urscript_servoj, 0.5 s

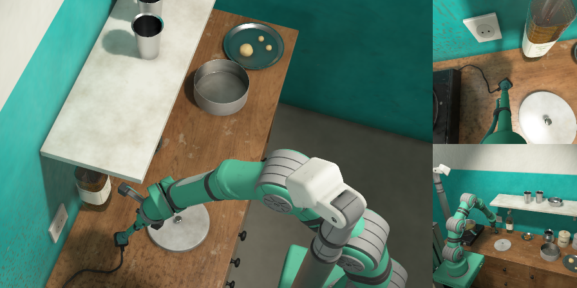R joints -83 26 19 99 27 17 138, 102 634 71, -8 40 -91, 100 5 -7, 0. Torso joints 595. Camera -495 279 1704, 51 10 -86, 28 -96 5
servoj([-1.4465, 0.4478, 0.3394, 1.7289, 0.4718, 0.2901, 2.4075])
rq_move(255)
set_torso([0.595])

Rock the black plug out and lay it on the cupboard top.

servoj([-1.4257, 0.5259, 0.3071, 1.6925, 0.3993, 0.3999, 2.5281])
rq_move(0)
